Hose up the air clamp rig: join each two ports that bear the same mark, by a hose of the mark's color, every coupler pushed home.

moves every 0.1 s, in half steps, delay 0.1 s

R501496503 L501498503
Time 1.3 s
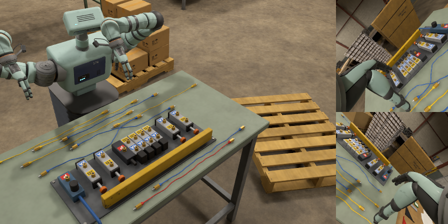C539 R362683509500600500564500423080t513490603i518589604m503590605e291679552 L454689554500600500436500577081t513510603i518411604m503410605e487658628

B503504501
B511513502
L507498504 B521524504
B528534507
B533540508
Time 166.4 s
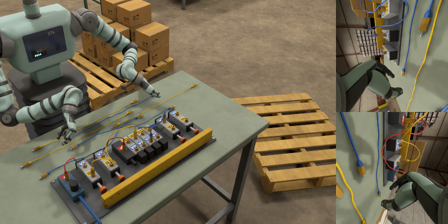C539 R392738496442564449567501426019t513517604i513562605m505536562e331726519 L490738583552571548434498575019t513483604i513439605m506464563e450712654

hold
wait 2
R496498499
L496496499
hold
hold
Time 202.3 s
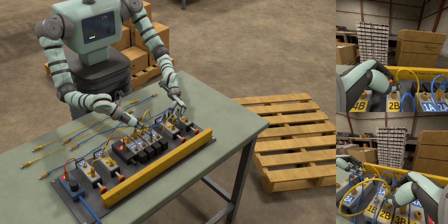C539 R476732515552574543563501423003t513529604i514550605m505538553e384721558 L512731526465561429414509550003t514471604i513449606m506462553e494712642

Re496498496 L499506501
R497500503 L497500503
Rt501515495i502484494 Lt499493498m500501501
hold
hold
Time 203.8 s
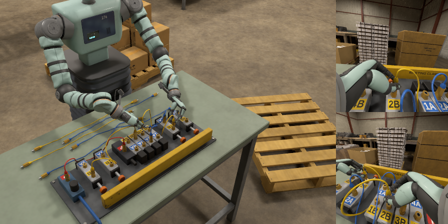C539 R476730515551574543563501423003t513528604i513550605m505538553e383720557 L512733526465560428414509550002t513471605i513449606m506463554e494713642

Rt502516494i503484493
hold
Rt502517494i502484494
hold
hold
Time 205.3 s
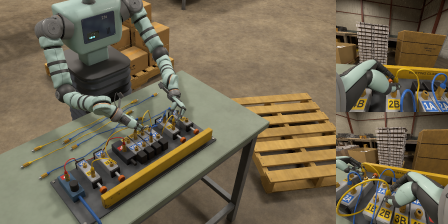C539 R476733514552573544564501423003t513528604i514549605m505538553e383721558 L512733526464560429414509551002t513471605i513449605m506463554e494713642

R501506501496484499500t502523491 L501506499501516501500m500499499
R501508501497488500500 L501510501501512501500t500487496i502512496
R500510503500504500500 L502508504501496499500t500485494i502515494
R497510503501522501500 L497508503500478500500t500483493i503517493
R496506504501530501500 L496508502501470501500t499482492i503519492
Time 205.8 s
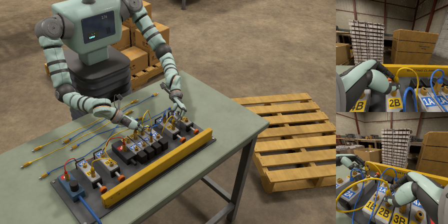C539 R476735514550574545567499426002t513528604i513549605m505538553e383720556 L512734526461561431417508555002t514470604i513449605m506462553e498709642

R496506504500528500500e490518523 L497506503503472500500t500480491i503521491
R501508501500506500500 L500506500501494499500t500479491i502522490
R503508500500484500500 L503506497500514500500
R503504500501484501500 L506504500500514500500
R501502501 L503500503
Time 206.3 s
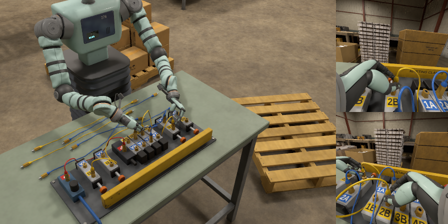C539 R476735514554574541562499422002t514528604i513549605m505538553e382722558 L512735526465561429413508549002t514470604i514450605m506462553e492714641

R500502503
hold
L501500501
hold
Ri504478490 Lt500484494i502516494
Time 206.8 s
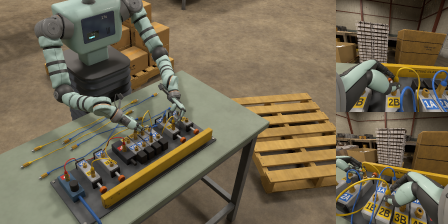C539 R476735514553574542563499422002t514528604i513549605m505538553e381721557 L512735526464561429414508550002t514470604i514450605m506462553e493713641

R500500503t501517493i503484493m500500501 L499498501t500494498i501506498
R499498501t499505498i500496498m500500504 L499496501t500501500i500499500
Rt499496500i499505500m500499505 L499496501t500501500i499499500
Rt498495500i499507500m500499508 Lt500502500i500498500
R499496504i499507500m500499507 L497494503t500502500i500498500
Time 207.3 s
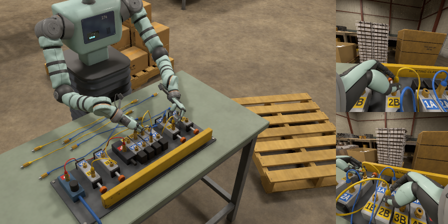C539 R476735514553574542563500422005t514526604i513551605m505537557e381721557 L512735526465561429414508550005t515472604i514448606m506462553e493713641

R500492503503500497500i500504500m500500506 L497492503499500501500t500503500i500498500e508494499
R497482503510500485500t500499500i500501500 L500482503496500507500t500502500
R496472502520498475500i500499500m500500501 L501472501494500516500t500502500m500500501
R496474502522498472500m500500499 L500472500493502517500t499502500i499500500m500501505
R496484502521500473500 L500478500492502515500
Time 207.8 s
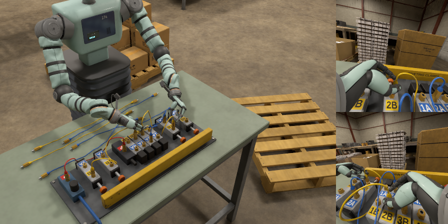C539 R476731514561562550564499423010t512523604i513556605m505537564e380722558 L512731525460556428414503550009t514475604i514445606m506462553e495712642

R497492503513500485500 L500488503495500509500t499501500i499500500m499500505
R499494501504500496500 Lm499500505
hold
Lm500501503
hold
Lm500500501
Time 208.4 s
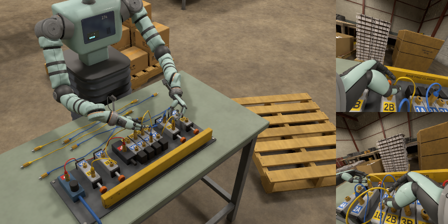C539 R476729514566551554563500423010t513523604i513555605m505537563e380722559 L512729525457551426414500550009t513476604i513445606m505464562e496711642

Rt500502500i500498500 Lt499498500i499503500m500500501
Rt500505500i500496500 L497498500t499496500i500506500
Ri500496500 L499498499t499496500
Rt500504500i500496500 Lt500496500i501507500
Rt500504500i500496500 Lt500496500i501506500
Rt500504500i501495500 Lt500496500i501506499
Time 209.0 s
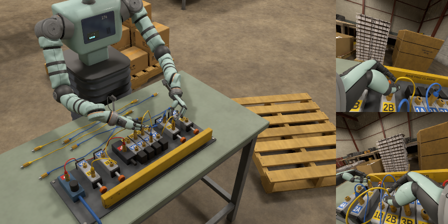C539 R476729514566551554563500423003t513528604i513551605m505537563e380722559 L512729525457552426414500550001t513472604i513452606m505464562e496711642

Rt500504500i501495500 Lt500496500i501505499
Rt500504500i501495500 Lt500496500i501505499
Rt500504500i500495500 Lt500495500
Rt500505500i501495499 L497500503t500494500i501506499
Rt500506500i501494499 L499504501t500493500i500506498
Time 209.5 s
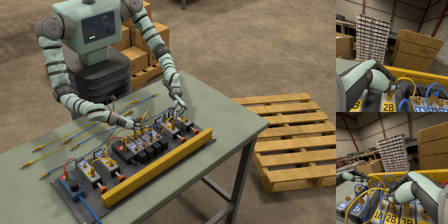C539 R476729514566551554563500423000t513532605i514546606m505537563e380722559 L512729525457551426414500550000t513469605i514456606m505464562e496711642

R500500503t500507499i501493498 L501506501t500494498
R501504501t500503499i500496499 L503504503t501487495i502513495m500500498
R501512501t500510497i501489497m500500499 L506506502501500499500t502480491i504519491m500500497
R500522500t501517493i503483493m500500497 L508506499t501479491i503520491
R499528499t501523491i504479491 L508504497m500500497
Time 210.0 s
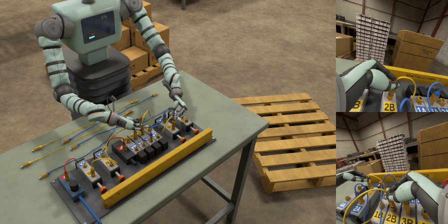C539 R476730515567551554563499423000t514533606i514544606m505537562e380722559 L512730525457551426414500551000t514467605i516457605m505463560e496711642

R499532499m500500497 L505506497m500500497
Rm500500497
L503506497m500500497
Rm500500497
Lm500500498
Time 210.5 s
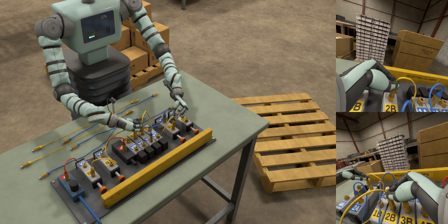C539 R476732514567550554563498423000t516534606i515543605m505537558e381722559 L513730525457551426414500551000t513468605i514458605m505463556e497710641

Rm500500497 Lt502477491i504520490m500500498
L498506496t502476490i504521489m500500498
Rm500500498 L496506496m500499498
Rm500501498 L497512497
L499518499i504522489
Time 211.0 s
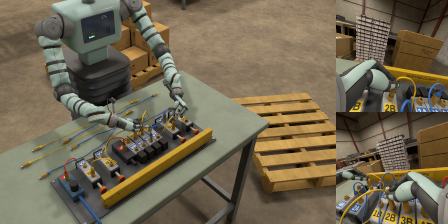C539 R476732514567550554563499423000t516534606i515543605m505536555e381722559 L513730525457551426414500551000t513467605i514458605m505463553e497710641

L501524499
Rm500501499 L503530500
L503534500
L504538498
hold
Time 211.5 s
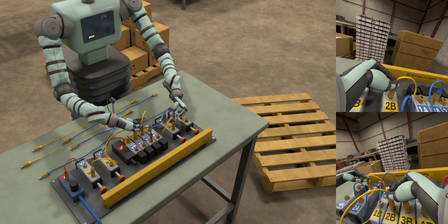C539 R476732514567550554563498423000t516534606i515543605m505538553e381722559 L512732525457550425414501551000t514467605i515458605m505462553e496711641

L506532500
R501524499
hold
R501522499t499521491 L504528498t501477490
R500512500500500503500t498512494i501489495m500499501 L503516500503500500500t500486494i501513494m500500502
R499502501500500500500t497496498i499505499m500500505 L500502500500500500500t499502498i499495499m500501506
R497498500t498485499i499518500m500498507 L499498501t498514499i498482500m500500507
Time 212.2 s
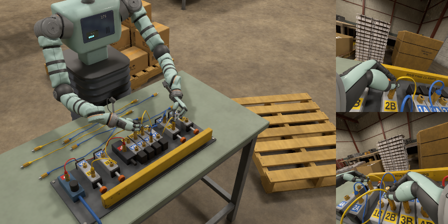C539 R476731515568550554563498422000t515534605i514543606m505538554e380723559 L512732525456550425414501551000t514468605i516458605m505462553e496711641

R493494499499500501500t498482500i499519500m500499508 L500494506501500499500t498516500i497480500m500500505
R484482494495500506500t498484500i499517500 L505480518505502494500t498516500i496482500m500500505
R474468487489500509500t499493500i499506500m500500504 L510464533509502490500t499507500i498493500
R457450473483498517500i500501500m500501502 L527446554517504483500t500501500i499499500
R441436461476498527500t500501500 L537432570527506476500
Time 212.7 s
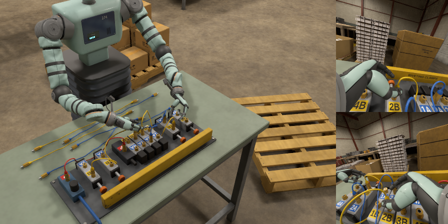C539 R473729512566555552563497422020t513517604i513563605m505536563e377722558 L514728529458555428414502551021t512484604i513437605m505463562e498712645

R437438463468496530500m500501500 L527438578531504466500e558466546
R436448473462494531500i500499500m500500499e465470461 L513452581532504458500
R445470496456494528500 L495474575528502453500
R453490517453492525500m500500499 L479494569525500450500
R456502528453490523500 L471504565524498449500
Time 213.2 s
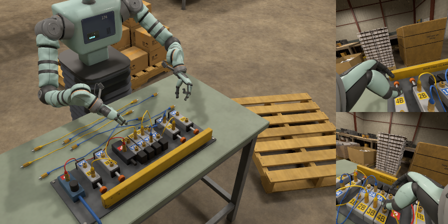C539 R456716504545584530567490427019t513518604i513561605m505537563e367715546 L520716549481582447419517556019t513483605i513438605m505463563e510706658

R456506528453488523500 L470506564524498449500
R453510523455490524500 L471506563525498450500
R449514519456494525500 L472510561528498450500
R437522511459502531500 L474516560536500457500
R426532502461508535500e455510524 L475522555545500465500e488510495
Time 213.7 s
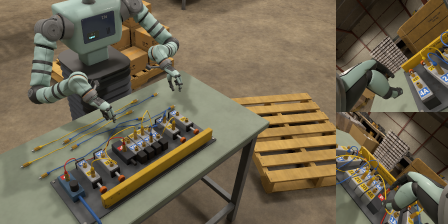C539 R442719509523597491577476440019t513518604i513561605m505537563e354717550 L514718568525591468432540561019t513483605i513438605m505463563e508710665

R422536498464512538500 L476524551549500472500
R425538497467514537500 L477526550551500473500
R442540502470514540500 L479528548552498474500
R461540505474514544500 L480532547552498474500
R474538509480514544500 L487542542551498481500e467524489
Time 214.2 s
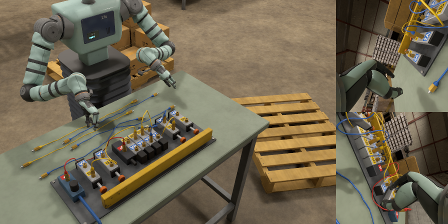C539 R421729507486590458578484439019t513518604i513561605m505537563e343719557 L509725583551586508442527577019t513483605i513438605m505463563e502716663

R484534509484514539500 L494550534548496492500
R489528509488510532500 L500548524538496499500
R492520509490508523500 L502540515528496501500
R495508506494504513500 L501522508514496502500
hold
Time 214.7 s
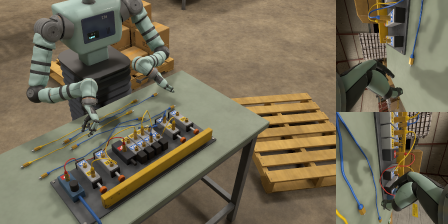C539 R415738509454573449574499432019t513518604i513561605m505537563e348723560 L508737592557571541441500581019t513483605i513438605m505463563e494721661

L499498501500500500500
R500498503 L500498503
B500499500
B500493500
B500481500
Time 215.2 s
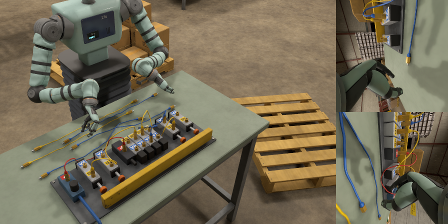C539 R415738509452571449573500432019t513518604i513561605m505537563e349723560 L508738592556571543441498580019t513483605i513438605m505463563e494721661

B499467501
B499456501
B499447500
B498442500
B498440501
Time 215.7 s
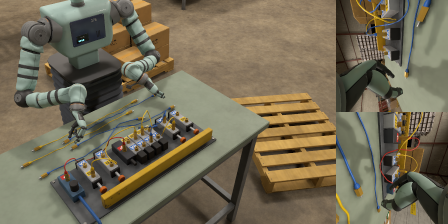C539 R400738496452571449573500432019t513518604i513561605m505537563e333723547 L493738580556571543441498580019t513483605i513438605m505463563e479722647

B499442501
B499447501
B499456500
L503498505 B499467500
B499479500
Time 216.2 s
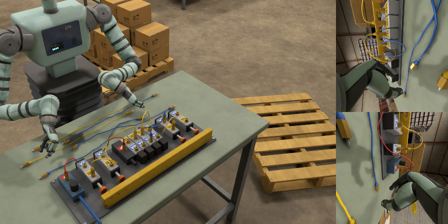C539 R377739476453572449574500432019t513518604i513561605m505537563e311724528 L470738560556570543440498580019t513483605i513438605m505463563e456721629

hold
hold
hold
hold
hold
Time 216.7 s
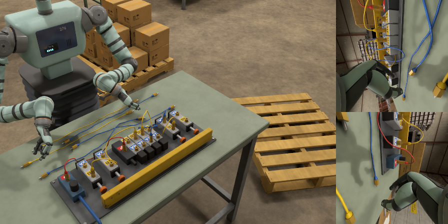C539 R374738474452571448574500432019t513518604i513561605m505537563e308724524 L467738558556571543440498580019t513483605i513438605m505463563e452721626

hold
hold
hold
hold
R514504491 L506506505500512506500
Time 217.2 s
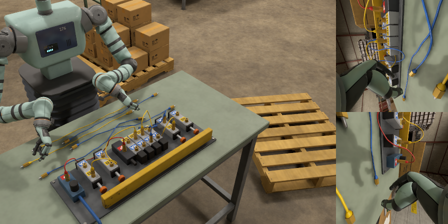C539 R373738473452571449574500432019t513518604i513561605m505537563e307723524 L466738557556571543440498580019t513483605i513438605m505463563e452721625

R523516477500502500500 L509516505499526510500
R527528470499504501500 L511528502499534510500
R527536470 L510538498499538507500
R520536478 L504538493500534497500
R513530485 L498532490498524490500
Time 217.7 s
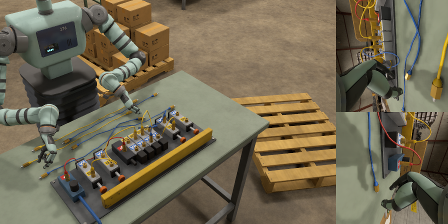C539 R379745467450570449572501431019t513518604i513561605m505537563e313722521 L469745556561574529461496592019t513483605i513438605m505463563e465713632

R505514494500502497500 L495518493497512492500
R500502500
R499498501500500500500
hold
hold
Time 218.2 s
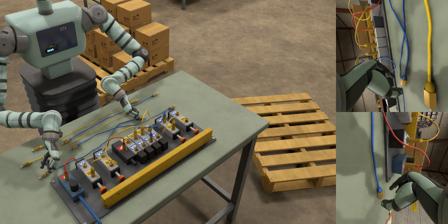C539 R381749465450571449572500430019t513518604i513561605m505537563e315722520 L468749554567571521472499596019t513483605i513438605m505463563e467710633

hold
hold
hold
L500498500
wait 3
R499514501t500505500i500495500 L496512504t500494500i500505500e501498496
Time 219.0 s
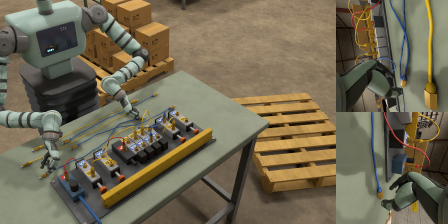C539 R381749465450571449572500430019t513518604i513561605m505537563e315722520 L469749554567571521472499596019t513483605i513438605m505463563e467710633

R496528502 L493528505501500499500
R496528502500498500500i500495500 L497526503i500505500
R497518500t500504500i500495500 L499518501t500495500i500505500
R499508501t500504500i500495500 L499508501t500496500i500505500
Rt500504500i500495500 Lt500496500i500505500
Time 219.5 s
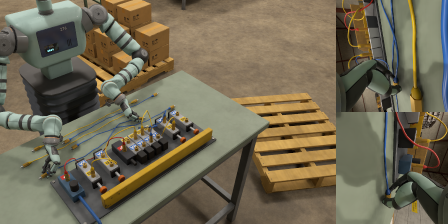C539 R381756464451570449572500431010t513523604i513555605m505537563e314722521 L468755555568570521472498596009t513476605i513445605m505463563e466711632

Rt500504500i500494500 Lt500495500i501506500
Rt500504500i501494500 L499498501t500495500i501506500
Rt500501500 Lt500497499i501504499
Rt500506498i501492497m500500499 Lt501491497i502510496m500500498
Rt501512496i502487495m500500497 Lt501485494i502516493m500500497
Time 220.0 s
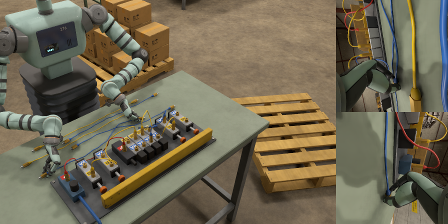C539 R381755465451571449572500431006t512526605i513552606m505537563e314722521 L468755555568570521472498596005t513473605i513448606m505463563e466711632

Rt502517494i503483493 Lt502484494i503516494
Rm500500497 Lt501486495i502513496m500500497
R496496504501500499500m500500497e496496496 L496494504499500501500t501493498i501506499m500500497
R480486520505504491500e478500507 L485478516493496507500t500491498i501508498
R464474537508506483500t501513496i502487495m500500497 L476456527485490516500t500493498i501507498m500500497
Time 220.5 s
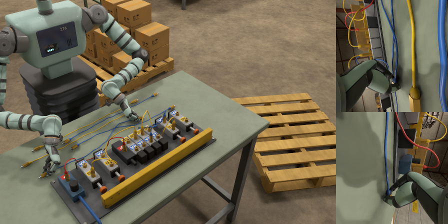C539 R380755465452572450572500431003t513528604i513550605m506537558e313722520 L467755555567572521471499596003t513472604i513449606m505463558e466711633

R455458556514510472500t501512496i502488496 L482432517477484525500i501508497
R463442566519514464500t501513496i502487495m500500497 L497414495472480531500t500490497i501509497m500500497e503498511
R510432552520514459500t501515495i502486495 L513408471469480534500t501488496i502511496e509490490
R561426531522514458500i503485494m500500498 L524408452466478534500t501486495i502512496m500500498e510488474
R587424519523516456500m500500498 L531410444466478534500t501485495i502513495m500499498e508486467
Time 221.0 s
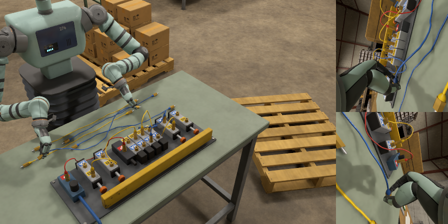C539 R377742480474591467562490423002t513528604i513549605m506537555e305727531 L465735553541591509455511588003t513472605i513450605m505463555e467711637

R593424516522516455500 L532412446468478536500t501484494i503515494e508484464
R590424519520514454500e598502507 L530412449468478536500
R588424522520514454500e583490488 L530416449466478534500
R586424524522514455500e565478470 L539440441464478535500
R587428519522512455500e550470456 L554468433465478536500
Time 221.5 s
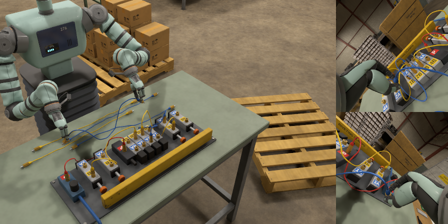C539 R404722485513599489544484412002t512528604i515549605m506537553e332729532 L474712537507598484432516571003t513471604i515450605m505462553e469707626

R592440505522514455500t503515495m500501499e544466456 L565488427466480534500
R594458488524516455500e539468462 L571500424466478534500
R593486471526516456500e531474474 L570512428465478533500
R583518461526516459500e521486489 L559528440466478532500
R549556472522514463500 L536556465470480527500
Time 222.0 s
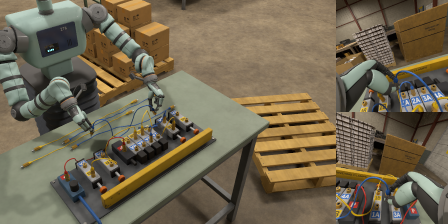C539 R432712483552585507525492404003t513528604i515549605m506538552e345720523 L491712515480586453414508551003t513471604i515450605m505462553e468704617

R515582486515510471500 L513582488474484523500
R496578496509508478500 L501580501481488518500
R492560500505506486500 L497564506488492511500t503484494i501515494
R496534502502502491500 L497534503493496505500
L499510501t501484494
